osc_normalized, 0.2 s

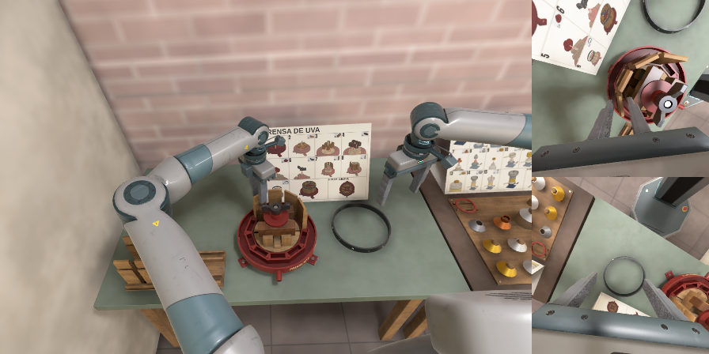R 546 -210 248, 0 0 -100, -24 97 0, 108. L 672 190 185, 0 0 -100, -88 -48 1, 32. Base. Camera 30 228 925, 70 -7 -71, -15 -99 -5

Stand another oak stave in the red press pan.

[0.000, 0.000, 0.000, 0.000, 0.000, 0.000, -0.68, 0.000, 0.009, 0.153, 0.000, 0.000, 0.000, 0.50, 0.000, 0.000, 0.000]
